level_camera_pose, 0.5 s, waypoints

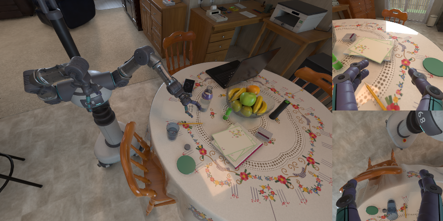R -301 497 442, 0 100 0, 7 0 100, 83, tips 0 -50 96, 8 49 97, -8 49 97. L 168 617 484, 67 40 -63, -71 7 -71, 55, tips 0 35 96, 8 -31 97, -8 -31 97. Camera 764, 2 78 62, 100 -2 0
R425624361500600500507500600083t500500500i500500500m500500500 L542654371567540437429507429055t500500500i500500500m500500500

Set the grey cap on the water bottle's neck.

L537658349540549423409511460050t500497500i500502500
